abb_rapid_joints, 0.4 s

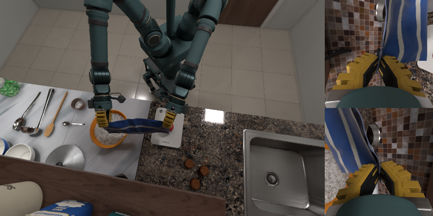R joints -76 1 -133 118 -57 -19 124, 397 -634 248, 73 -49 -47, 39 -26 88, 1. L joints -46 61 5 68 -11 5 82, 555 -423 246, 45 -77 -46, -23 40 -89, 1. Torso joints 76. Camera 667 -504 840, -29 17 -94, 58 81 -3
T_ROB_R: MoveAbsJ [-76.4,0.6,-133.1,117.5,-57.1,-18.9,124.3], vmax, fine, tool0;
T_ROB_R: g_MoveTo 0.5;
T_ROB_L: MoveAbsJ [-46.4,60.8,4.7,68.5,-10.9,4.8,82.0], vmax, fine, tool0;
T_ROB_L: g_MoveTo 0.7;
Set_torso [75.7];

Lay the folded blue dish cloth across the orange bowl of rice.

T_ROB_R: MoveAbsJ [-61.9,-12.1,-120.4,105.7,-83.0,-17.1,138.9], vmax, fine, tool0;
T_ROB_R: g_MoveTo 1.0;
T_ROB_L: MoveAbsJ [-55.0,68.6,-1.3,59.6,-7.3,1.2,86.2], vmax, fine, tool0;
T_ROB_L: g_MoveTo 1.3;
